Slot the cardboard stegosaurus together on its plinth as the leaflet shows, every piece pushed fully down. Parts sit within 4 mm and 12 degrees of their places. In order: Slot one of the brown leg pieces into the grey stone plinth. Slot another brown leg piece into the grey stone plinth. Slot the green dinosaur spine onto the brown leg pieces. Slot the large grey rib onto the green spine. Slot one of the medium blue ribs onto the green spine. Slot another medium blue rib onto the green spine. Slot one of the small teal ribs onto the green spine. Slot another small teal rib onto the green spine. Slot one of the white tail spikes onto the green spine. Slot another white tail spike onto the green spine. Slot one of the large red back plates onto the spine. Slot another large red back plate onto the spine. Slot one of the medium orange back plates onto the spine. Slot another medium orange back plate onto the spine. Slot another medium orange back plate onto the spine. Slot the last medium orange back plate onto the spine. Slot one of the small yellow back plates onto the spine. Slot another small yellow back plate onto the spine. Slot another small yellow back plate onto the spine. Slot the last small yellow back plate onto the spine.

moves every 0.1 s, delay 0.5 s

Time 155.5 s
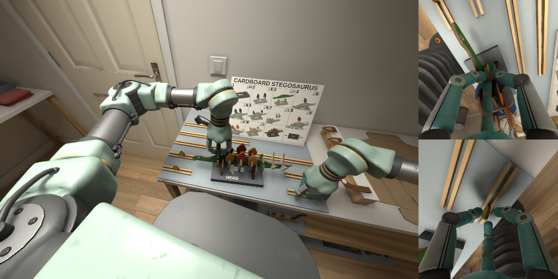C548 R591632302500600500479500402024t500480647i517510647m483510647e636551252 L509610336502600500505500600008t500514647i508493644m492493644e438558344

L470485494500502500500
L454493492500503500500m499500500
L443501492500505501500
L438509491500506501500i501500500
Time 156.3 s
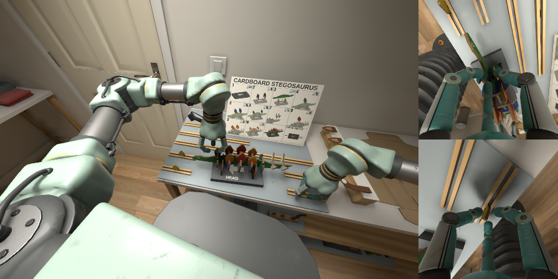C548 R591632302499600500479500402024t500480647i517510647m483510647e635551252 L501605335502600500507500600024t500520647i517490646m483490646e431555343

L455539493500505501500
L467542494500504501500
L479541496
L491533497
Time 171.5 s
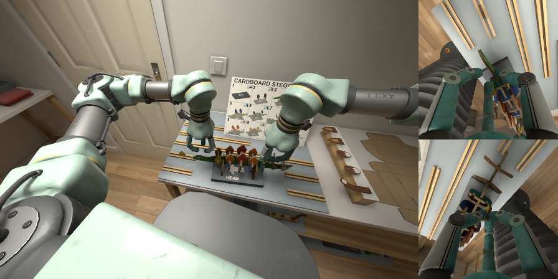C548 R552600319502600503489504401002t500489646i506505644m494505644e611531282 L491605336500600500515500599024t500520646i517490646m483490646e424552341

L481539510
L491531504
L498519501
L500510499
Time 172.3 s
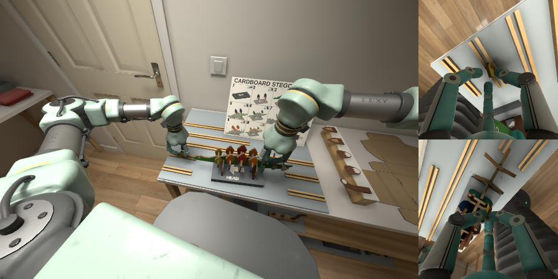C548 R552602320501600504489504401002t500489646i506505644m494505644e611533283 L467631349500600499521501598024t500520646i517490646m483490646e400563329

hold
R502499498 L502498499
hold
L502497499
hold
Ri485486487m515484486
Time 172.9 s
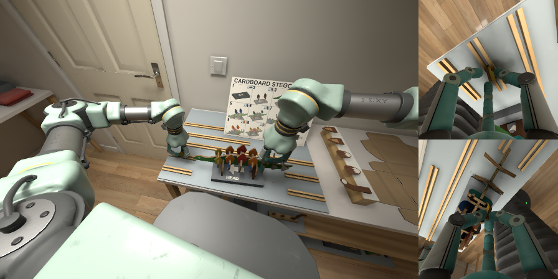C548 R552602320501600504489504401002t500489646i506505644m494505644e611533283 L467633349500600500521500598024t500520646i517490646m483490646e400565328

hold
hold
R501501500498501501500i483488486m518488486 L501499499t500496500i497503500m504502500
R501503501497502501500 L501500499
R501505501497503501500 Lt500496500i496502500m504502500
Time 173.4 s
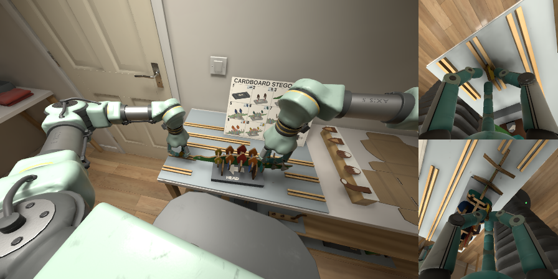C548 R552602320501600504489504401002t500489646i506505644m494505644e612533283 L467633349500600500521500598024t500520646i517490646m483490646e400564329

R500506500 Lt500496500i496502500m504502500
R500507499 Lt500496500i496502500m504502500
R500507498 Lt500496500i496502500m504503500
R501510498 Lt500496500i496502500m503502500
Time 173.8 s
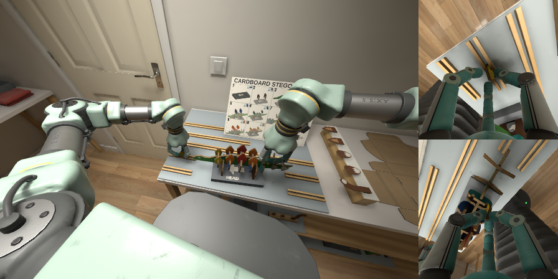C548 R552602320501600503489503401002t500489646i506505644m494505644e612533283 L467633349500600500521500598023t500520646i517490646m483490646e401564329

R501512498 Lt500491495i488507493m512507493
R501514498 Lt500482489i478514483m523514482
R501513499 Lt500478485i475516478m527517477
R500509499 Lt500479487i480514483m520515483
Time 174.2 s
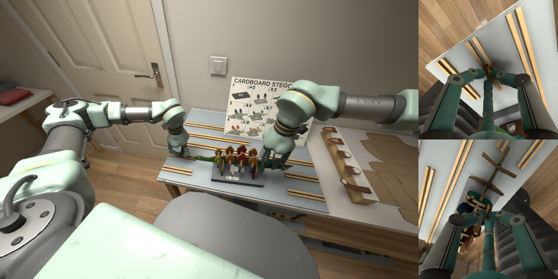C548 R552604320500600500486500401002t500489646i506505644m495505644e611535283 L467633349500600500521500598012t500514646i512493647m488493647e401565329

Lt500481488i483513485m518514485
Lt500484490i486512488m515512488
Lt500483490m515513488
Li485513488m515513487
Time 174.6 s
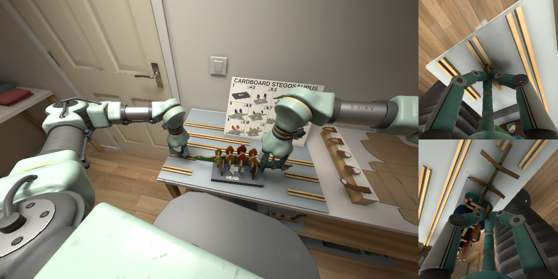C548 R552608320501600500486501401002t500489646i506505644m495505644e611537284 L467633349500600500521500598003t500512646i506495644m494495645e401565329

Lt500482489
hold
Rt500514492i486490490m514490490 L500497499
R501499499t500505498i495497497m505496497 L500489499
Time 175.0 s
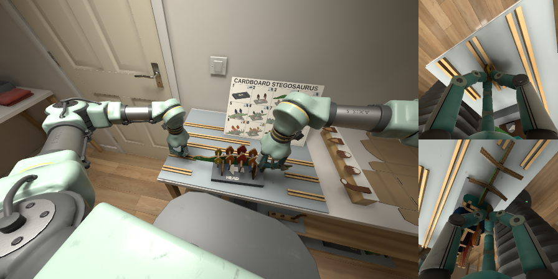C548 R552610320501600501486501401002t500489646i506505644m495505644e611539284 L467633349500600500521500598002t500511645i506495644m495495644e401565329

Rt500499500i501500500m499500500 L502478498i486514488m515514487
Rt500498500i502501500m498501500 L509462497
R501499498t500497500i503501500m497501500 L518451494
Rt500496500i503501500m497501500 L530444493501500500500m514515488
Rt500492500i508503501m492503501 L540445490501499500500
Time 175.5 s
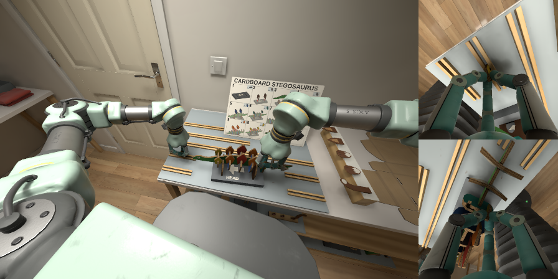C548 R552610320501600501486501401002t500489646i506505644m495506644e611539284 L467633349500600500521500598002t500511645i506495644m495495644e401565329

Rt500491500i508503501m492503501 L547449488
R501498499t500492501i507502502 L552453487501499499500t500481488i487514488
R501491498t500494501i504501501m496501501 L555458486
R505483497t500497501 L557461486501499499500
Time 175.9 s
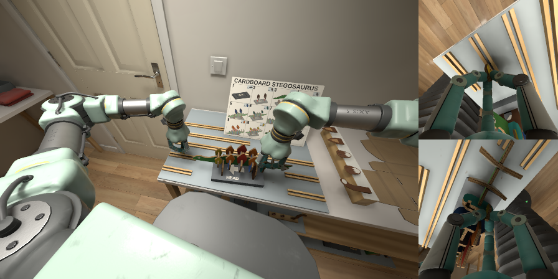C548 R552610320501600501486501401007t500487646i508507645m492507645e611539284 L469623349500600500521500598002t500511645i506495644m495495644e402560330

R519474496t500501500 L559464485501499499500
R535470495t500503500 L561467484t500480488i488514489m513515488
R550467494t500503500 L563470484501499499500
R557468493t500502500 L564473484501499499500
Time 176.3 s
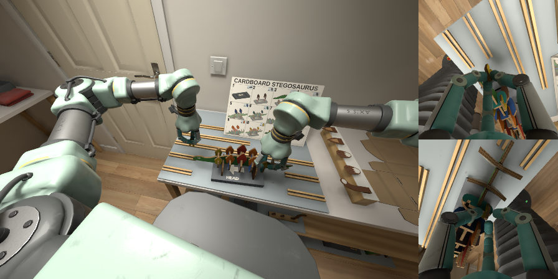C548 R552610320501600501486501401023t500479646i515510646m485510646e611539284 L484606345500600501520499598002t500512645i506496644m495495644e414552337

R561468492 L565478484501498499500t500479487m512515488
R560470492499500500500 L565482484
R555472493 L566490483501499498500
R547477495 L565497484501499498500
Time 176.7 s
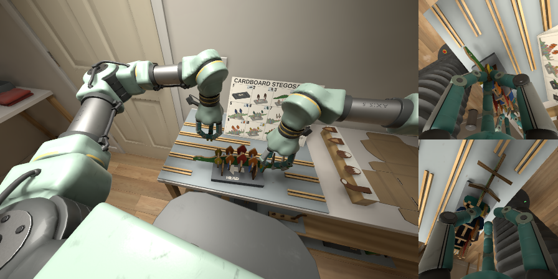C548 R557604319501600501486501401026t500478646i517510646m483510646e615534280 L503594341501600502519497598002t500512645i506496644m495495644e433545343

R535482496 L560509485t500478486i489515490m512516489
R524487497 L552520487501499499500t500476484i486516487m515517486e551519489
R513492498 L538532490t500474482i483518484m517519483e539526491
L525538493t500471479i480519481m520520480e526532494
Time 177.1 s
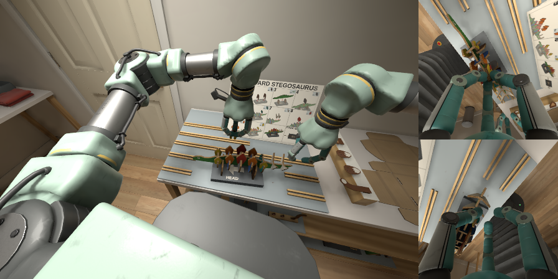C548 R576593317500600501486501401024t500480646i517510646m483510646e624528266 L525586336502600503517497598002t500512645i506496644m495495644e455539344

L512536496t500474482i483518484m517519483e513527497
L504528498t500481488i490515490m511516489
L500515499m510516489
Lt500478486
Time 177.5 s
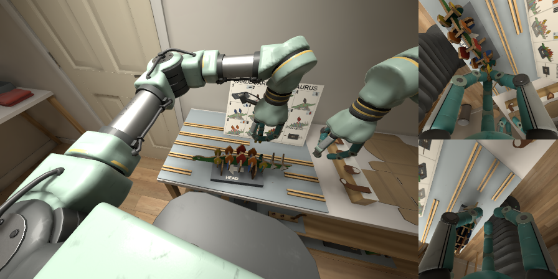C548 R590587316500600500486500401024t500480646i517510646m483510646e629525257 L546588331503600504516496599002t500512645i506496644m495496644e476540341

Lt500477485
L498499499500500499500
hold
L498499500i491515491m510516490
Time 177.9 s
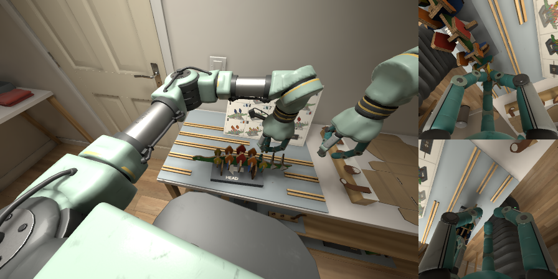C548 R592586316500600500486500401024t500480646i517510646m483510646e629524256 L553600330503600504516495599001t500511645i506496644m495496644e482549339

hold
hold
R498498499 L498499499t500476484m509516490
R497498500 L497499500
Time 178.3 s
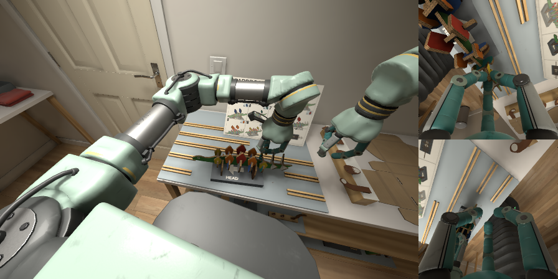C548 R592586316500600500486500401024t500480646i517510646m483510646e629524256 L553601330503600505516495599002t500512645i506496644m494496644e482550339

hold
hold
R498499499
Li492515491m508517490
hold
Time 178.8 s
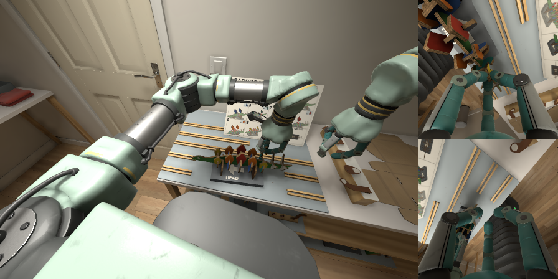C548 R592586316500600500486500401024t500480646i517510646m483510646e629524256 L553602330504600504516495599002t500512645i506496644m494496644e482550339

L499499499499500500500
L499498500496498501500
L500499501494497501500
L500501501
L499504500
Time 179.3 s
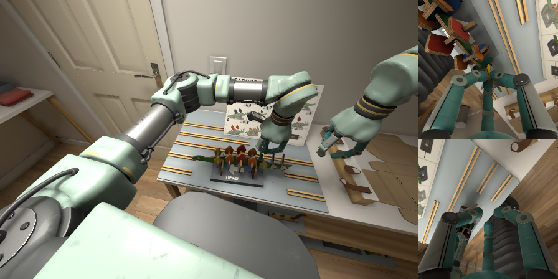C548 R591586316500600500486500401024t500480646i517510646m483510646e629524256 L552602330504600504516495599002t500512645i506496644m494496644e481550340

L498505499
R498498499 L498505499
L498506499
L499508500
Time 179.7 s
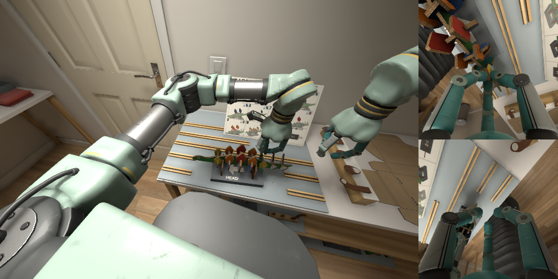C548 R591586316500600500486500401024t500480646i517510646m483510646e629524256 L553602330503600500514499599002t500512645i506496644m494496644e482551339

L499511500i493516492
L499514500
L499515499
L498513499
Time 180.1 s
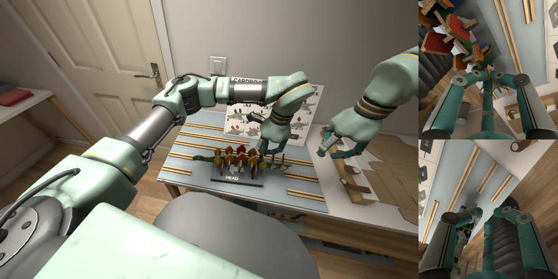C548 R591586316500600500486500401024t500480646i517510646m483510646e629524256 L553604330503600499513500599002t500512645i506496644m494496644e481552339

L498508499500500500500
hold
hold
hold
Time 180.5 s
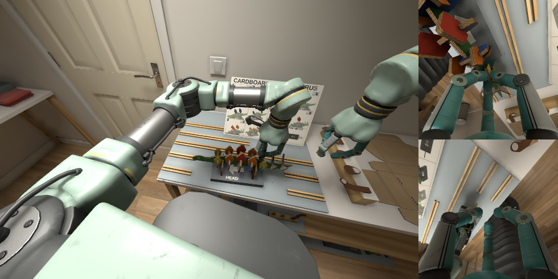C548 R591586316500600500486500401024t500480646i517510646m483510646e629524256 L553608330503600499513501599002t500512645i506496644m494496644e481555339

Lt500475483i489517489m511518488
Lt500477485i489515490m511516489
L499499499t500490495i495506496m505506496
Lt500501500i501500500m499500500
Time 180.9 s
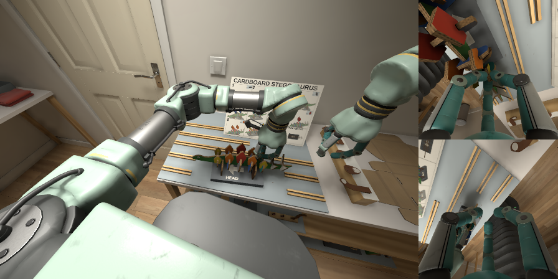C548 R591586316500600500486500401024t500480646i517510646m483510646e629524257 L553611330503600499513501599002t500512645i506496644m494496644e481557339

L499498499t500502500i502499500m498499500
Lt500503500i503499500m497499500
Lt500503499i504498500m497498500
Lt500505500i508496501m492496501
Lt500505501i509495502m492496502
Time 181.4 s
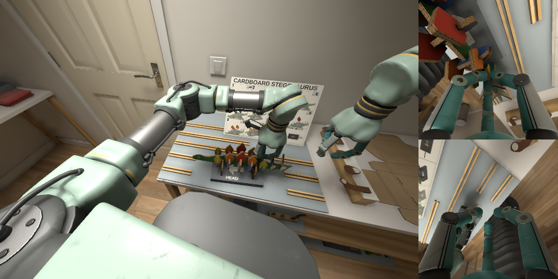C548 R591586316500600500486500401024t500480646i517510646m483510646e629524257 L553611330503600499513501599002t500512645i506496644m494496644e481557339

Lt500502501
L498492499i504498502m496498501
L498484499
L492470500
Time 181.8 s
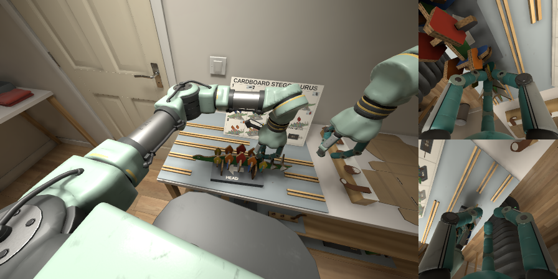C548 R591586316500600500486500401024t500480646i517510646m483510646e629524257 L553611330503600499513501599009t500516646i509495644m492494644e481557339

L484459502t500501500
L472453505
L461452507
L453455509
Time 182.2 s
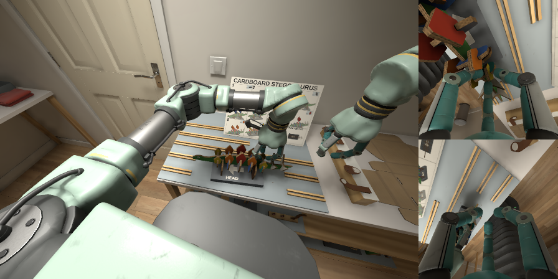C548 R591586316500600500486500401024t500480646i517510646m483510646e629524257 L553610330503600499513501599023t500520646i517490646m484490646e481557339

L450458510e457475507
L452464509e460480505
L458470508
L467478506
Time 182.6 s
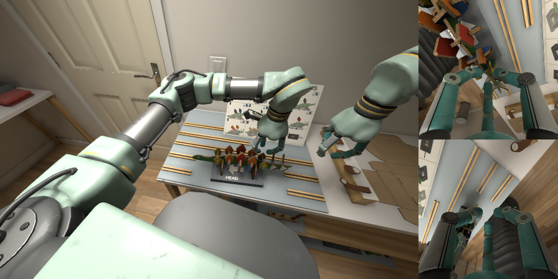C548 R591586316500600500486500401024t500480646i517510646m483510646e629524256 L549599331503600499513500599024t500520646i518490647m483490646e478549341

L475484504
L485491502
hold
hold
